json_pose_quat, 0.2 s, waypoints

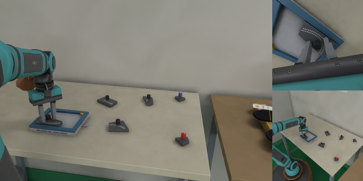R 360 140 45, 0 0 -100, -86 51 0, 32. Camera -350 -476 535, 87 31 -38, 35 -94 3
{"arm": {"position": [0.360, 0.140, 0.045], "rotation": [0.001, 0.496, -0.869, 0.001], "gripper": 0.032}}

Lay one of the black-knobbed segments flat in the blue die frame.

{"arm": {"position": [0.360, 0.141, 0.045], "rotation": [0.001, 0.496, -0.868, 0.000]}}
